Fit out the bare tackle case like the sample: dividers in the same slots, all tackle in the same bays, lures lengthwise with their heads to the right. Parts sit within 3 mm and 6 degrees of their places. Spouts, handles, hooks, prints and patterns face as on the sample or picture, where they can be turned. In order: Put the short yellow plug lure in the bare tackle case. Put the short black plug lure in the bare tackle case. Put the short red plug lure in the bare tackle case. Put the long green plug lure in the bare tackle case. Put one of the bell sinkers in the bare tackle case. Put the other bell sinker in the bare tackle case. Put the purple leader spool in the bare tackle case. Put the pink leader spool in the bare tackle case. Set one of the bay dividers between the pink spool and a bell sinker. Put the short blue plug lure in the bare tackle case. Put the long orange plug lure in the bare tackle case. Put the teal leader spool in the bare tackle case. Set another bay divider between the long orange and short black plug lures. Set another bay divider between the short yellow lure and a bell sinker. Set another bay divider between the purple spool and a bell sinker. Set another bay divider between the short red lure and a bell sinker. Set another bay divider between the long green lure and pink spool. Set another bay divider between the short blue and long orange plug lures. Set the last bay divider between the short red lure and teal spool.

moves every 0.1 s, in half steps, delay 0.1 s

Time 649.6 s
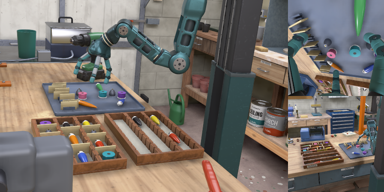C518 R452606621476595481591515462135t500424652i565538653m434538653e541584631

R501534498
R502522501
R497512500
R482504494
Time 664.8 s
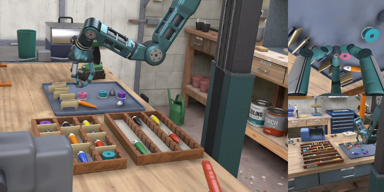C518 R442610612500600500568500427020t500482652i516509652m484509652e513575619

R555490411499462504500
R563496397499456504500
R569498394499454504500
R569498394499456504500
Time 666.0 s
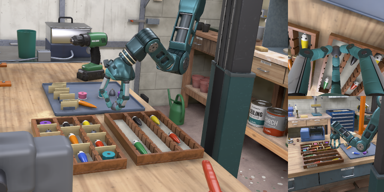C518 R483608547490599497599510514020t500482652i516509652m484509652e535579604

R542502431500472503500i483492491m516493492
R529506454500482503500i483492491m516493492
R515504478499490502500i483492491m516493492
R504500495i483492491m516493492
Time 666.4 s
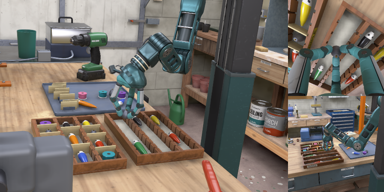C518 R492609531489599496593512536020t500482652i516509652m484509652e538577597

Ri483492491m516493492
R499500502498500499500i483492491m516493492
Ri483492491m516493492
Ri483492491m516493492
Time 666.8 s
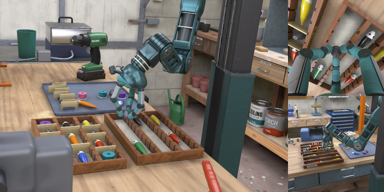C518 R493609531489599495592512537020t500482652i516509652m484509652e538577597

Ri483492491m516493492
R500508500i483492491m516493492
R500518500i483492491m516493492
R500526500i483492491m516493492
R500526500i483492491m516494492
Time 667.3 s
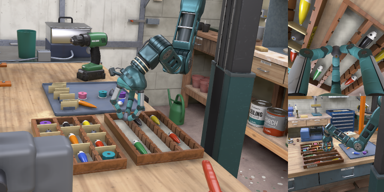C518 R493611530489599495592512537020t500482652i516509652m484509652e538577598

R500522500i483492491m516494492
R500516500i483492491m516494492
R500508500i483492490m516494492
R500504503502500501500t500509496i487494494m512495495
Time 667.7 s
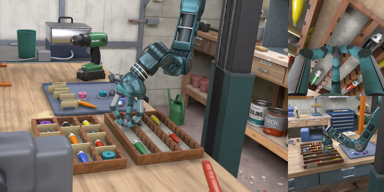C518 R493616530489599495592512537020t500482652i516509652m484509652e539578599

Rt500503498i495498498m504498498
R500500500t500499500i501500500m499500500
Rt500499500i501501500
Rt500499500m499500500
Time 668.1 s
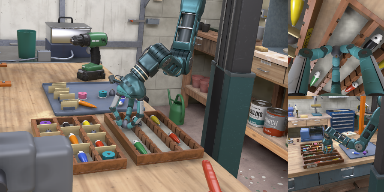C518 R493617531489599496592512537022t500481652i517510652m483510652e539578599

hold
Rt500499500
Rt500502500i498499500m501499500
Rt500504500i496498500m503498500
hold
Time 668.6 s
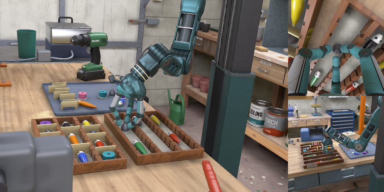C518 R493616530488599496592512537022t500481652i517510652m483510652e539578599

Rt500504500i496498500m503498500
Rt500501500i498499499m501499500
Rt500503499i495497497m504497498
Rt500503498i494497496m505497497
Rt500504498i494496497m506497497
R498500499
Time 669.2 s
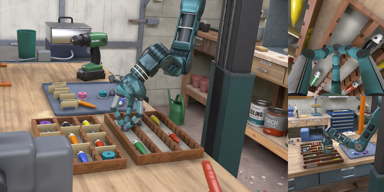C518 R493616530488599496592512537011t500487651i512507651m488507651e539578599

hold
R497500498
hold
R497502498
hold
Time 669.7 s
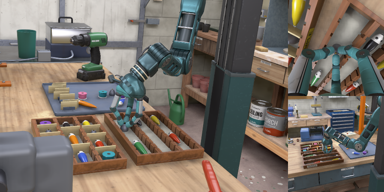C518 R492616530489599496592512537010t500487651i512507651m488507651e538578599

R497500500i496498499m503498499
R497496500t500501500i499499500m501499500
R498492499t500499500i501500500m499500500
Rt500498500i502501500m499501500
Rt500497500m498501500
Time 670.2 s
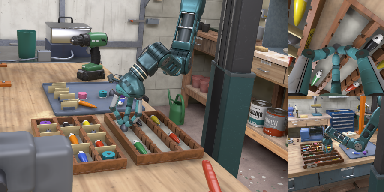C518 R492616530489599496592512537010t500487651i511507651m488507651e538577598

Rt500497500i503502500m498501500
Rt500497501i503502501m497502501
Rt500497501
Ri502501501
Rt500498501m498501501
hold
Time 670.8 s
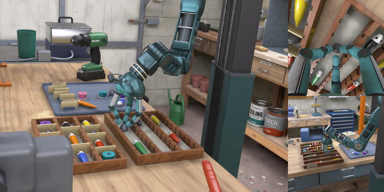C518 R492615530488599496592512537021t500481652i516509652m484509652e538577598

hold
R500482503
R498464509500502500500
R494466531498506499500
R488476560500510497500t500497500i503502500m498501500
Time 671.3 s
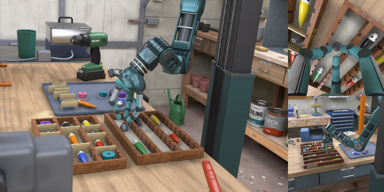C518 R492610531488599496592512536021t500481652i516509652m483510652e538577598

R483488589501514496500t500493500i507504500m494504500
R479494611501518496500
R476498621499520494500
R475500625499520494500
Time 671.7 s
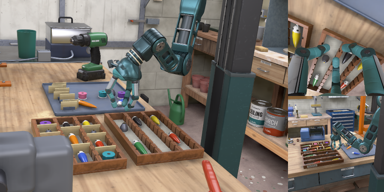C518 R488608552491600496596510525034t500474653i522513652m478512652e539581608

R475502625502520494500
R476502624504522495500
R476500624504522495500
R475500625502520494500
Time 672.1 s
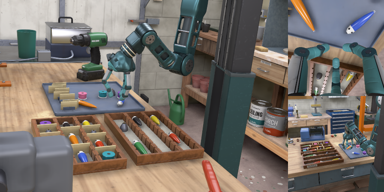C518 R483608580495600498599505509036t500474652i523513652m477513652e543584622

R475500625501520496500
R476500624502520497500
R478500615504520495500
R481502602502518497500
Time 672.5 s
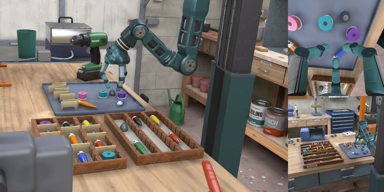C518 R477608607499600498600501494036t500474652i523513652m477513652e547585629

R483508576504512498500
R489512550504508498500
R496508525
R499502507
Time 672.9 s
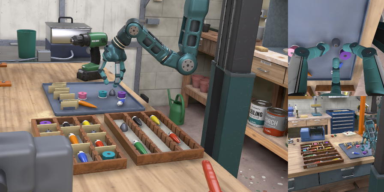C518 R474610622501600500599499485036t500474652i523513652m477513652e548585631

hold
hold
R498518499
R497534498500502503500
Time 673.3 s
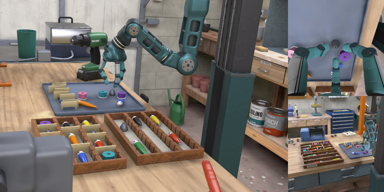C518 R474610622500600500599500485036t500474652i523513652m477513652e548585631

R498540499
R500536500t500503500i498499500m502499500
R500526500500500500500t500508500i493496500m507496500
R500516500t500504500i497498500m503498500
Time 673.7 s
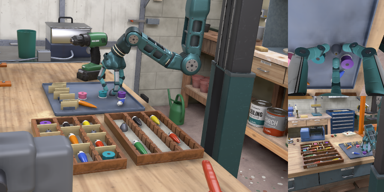C518 R474618622500600500599500484034t500475652i522513652m478513652e552585632

R500508500t500505499i494497498m506496498
R500504500t500502500i499499500m502499500
Rt500505500i497498500m504498500
Rt500502499i497498499m503498499
Rt500507496i490494495m510495495
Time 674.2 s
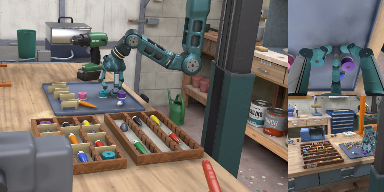C518 R474620622499600500599501484023t500481653i518510652m483510653e553585632

Rt500511494i485491491m515491491
Rt500512494
Rt500511495
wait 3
R500480500
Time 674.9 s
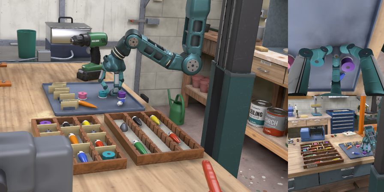C518 R474620622499600500599501484020t500482652i517510651m484509652e553585632

R501460498
R502450494
R510452485500498500500
R525466459500492500500
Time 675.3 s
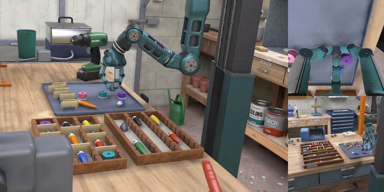C518 R474613622499600500599501484020t500482652i517510651m484509652e550585631

R542480431499486502500
R556490409498484503500
R566496394498482503500
R568498388498480503500
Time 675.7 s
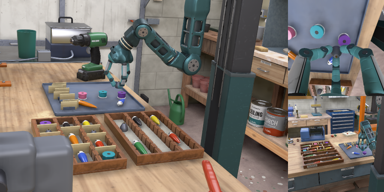C518 R483608608497600500600503493020t500482652i517510651m484509652e552585632

R567500387498480503500
R565502388499480502500
R567502387499480502500
R567500387498480503500
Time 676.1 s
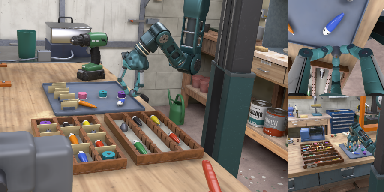C518 R497608583494600499599506508020t500482651i517510651m484509652e551585632

R568500388498480503500
R568500388499480504500
R565498388499480504500
R562498396499482502500
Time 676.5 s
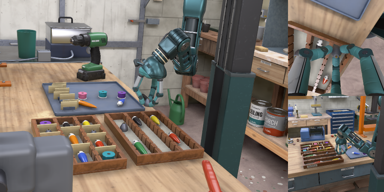C518 R510608562492600497597509521020t500482651i517510651m484509652e548584620

R556500407499484502500
R541504428499488502500
R528504451499492502500
R515502478
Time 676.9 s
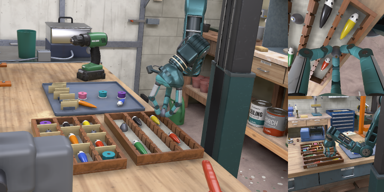C518 R524608538489599496593512535020t500482651i517510651m484509652e550581606

R504500495498498499500
hold
hold
hold
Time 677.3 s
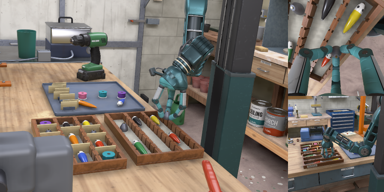C518 R526609535489599496592512537020t500482651i517510651m484509652e550581604

hold
R498510499499500502500m515493492
R498520499
R500526500
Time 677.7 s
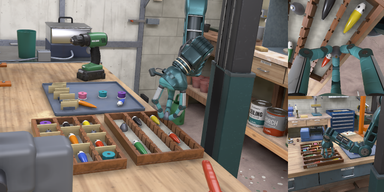C518 R526609535489599495592512537020t500482651i517510651m484509652e550581605

R501526498t500510495m515493492
R500522500i485492492m515493492
R500516500m515493492
R500510500m515493492
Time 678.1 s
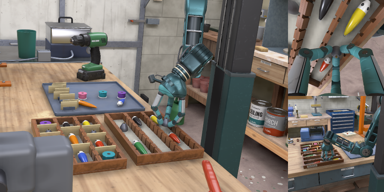C518 R526615535489599495592512537020t500482651i517510651m484509652e551581607

R500504500t500508496i489494494m511495494
Rt500503499i496498498m504498498
Rt500499500i501500500m499500500
Rt500499500
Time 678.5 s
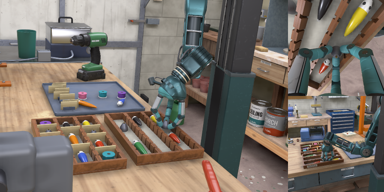C518 R526617535489599495592512537021t500482651i517510651m484509652e551582607

Rt500499500m499500500
hold
Rt500498500i501500500m498501500
Rt500501501i500500501m501499501
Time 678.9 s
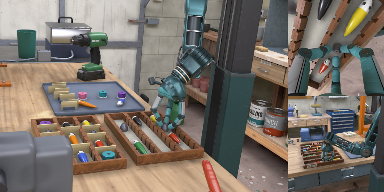C518 R526617535488599495592513537024t500480652i518510651m482510652e551582607

Rt500503501i498499501m503498501
hold
Rt500505500i496498500m505497500
Ri496497500m503498500
Rt500503499i496498499m504498498
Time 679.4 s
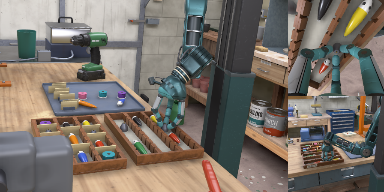C518 R526616535489599495592512537018t500483653i516509653m485508653e551582607

R498500499t500506497i493496496m507496496
Rt500505498i494497497m506497497
R498500499t500505498i494497497m505497498
R498500499
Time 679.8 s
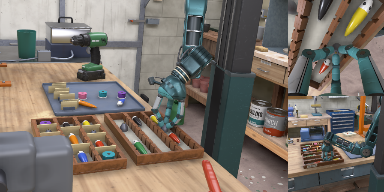C518 R526616535489599495592512537011t500487652i513508652m489506651e551582607

R497502498
hold
Rt500503498i496497498m504498498
R499496502t500501499i499499499m501499499
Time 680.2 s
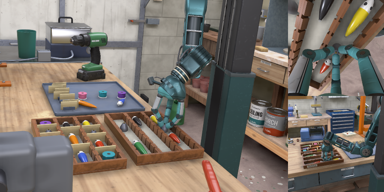C518 R525616535489599495592512537011t500487652i513508652m489506652e550581607

R499492502t500499500i501500500m499500500
Ri502501500m498501500
Rt500497501i503502501
Rt500495501i503502501m496503501
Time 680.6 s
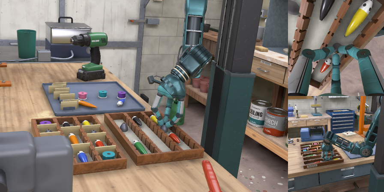C518 R525615535489599495592512537012t500486652i514508651m488507651e550581607

Rm496502501
Rm496502501
Rt500498500
Rt500499500
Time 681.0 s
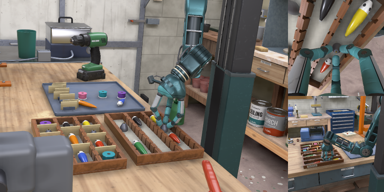C518 R525615535489599495592512537021t500481652i516509652m484509652e550581607

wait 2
R500480500
R498462506502502501500
R486462527503510502500
R472470554503520502500t500497500i503502500m497501500
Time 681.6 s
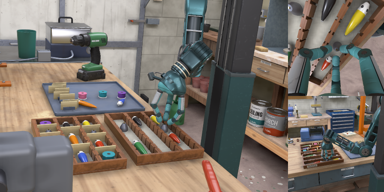C518 R525611535488599495592513536021t500481652i516509652m484510653e550581605

R458482582505530504500t500492500i508504500m493504500
R449492600505536507500t500487500i512507500m488507500
R443496608505540509500t500487500i512507500m488507500
R443500611505542509500
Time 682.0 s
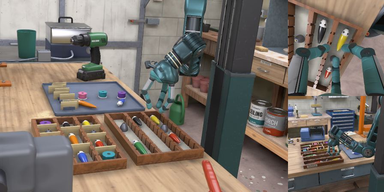C518 R517607552485599501597515517036t500473653i523513652m478513652e549583612

R442502612505542509500i504502500m496502500
R442502612506542512500
R443500611504540514500
R442500612504540514500
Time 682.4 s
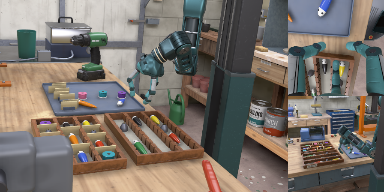C518 R504607576479597509597522486053t500465653i530517652m470517653e549585625

R442502612503540515500
R442502609503540515500
R447500603503538515500
R454500591500534516500
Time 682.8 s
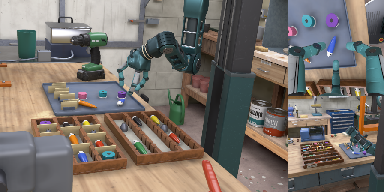C518 R491607601474595518586531459053t500465653i530517652m470517653e553585634

R464504568500524513500
R473506547501516508500
R486506524502508504500
hold
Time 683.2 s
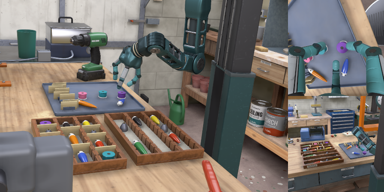C518 R483607617470593523573538443053t500465653i530517652m470517653e557585637

R498500499502500501500
hold
R500502500
R500514500502500501500
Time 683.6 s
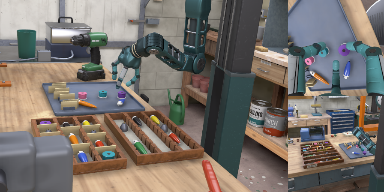C518 R482608618470592524572539442053t500465653i530517652m470517653e557585637

R498528499
R500532497
R500530497t500503500i498499500m503499500
R500522500499500502500t500505500i496498500m504497500
